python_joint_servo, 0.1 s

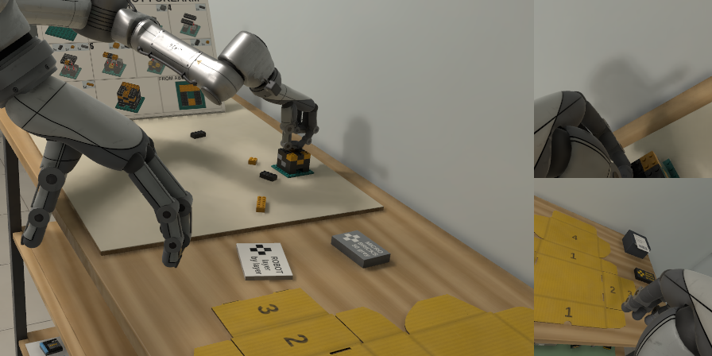R joints 61 110 -49 117 -86 61 -148, 491 -402 279, 0 0 -100, 100 0 0, 104, tips 9 -10 133, 25 112 135, 7 113 135, -11 113 131. L joints 45 70 -57 101 35 -68 88, 703 463 52, 11 0 -99, -82 -57 -9, 0, tips 19 -45 120, 20 -54 121, 7 -47 73, -11 -43 65. Torso joints 670. Base. Camera 618 -997 598, 2 92 -39, 100 2 8
right.servo_j([1.072, 1.913, -0.851, 2.046, -1.508, 1.059, -2.580])
right.gripper.move(0.104)
right.move_thumb(0.009, -0.010, 0.133)
right.move_index(0.025, 0.112, 0.135)
right.move_middle(0.007, 0.113, 0.135)
right.move_ring(-0.011, 0.113, 0.131)
left.servo_j([0.790, 1.225, -0.998, 1.758, 0.612, -1.185, 1.529])
left.gripper.move(0.000)
left.move_thumb(0.019, -0.045, 0.120)
left.move_index(0.020, -0.054, 0.121)
left.move_middle(0.007, -0.047, 0.073)
left.move_ring(-0.011, -0.043, 0.065)
torso.move(0.670)
base.move(0.000, 0.000, 0.000)

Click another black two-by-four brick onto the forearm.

right.servo_j([1.075, 1.905, -0.849, 2.041, -1.510, 1.067, -2.579])
left.servo_j([0.753, 1.227, -0.982, 1.752, 0.613, -1.121, 1.551])
left.move_thumb(0.021, -0.069, 0.110)
left.move_index(0.025, -0.033, 0.108)
left.move_middle(0.007, -0.047, 0.071)
left.move_ring(-0.011, -0.045, 0.062)
torso.move(0.669)
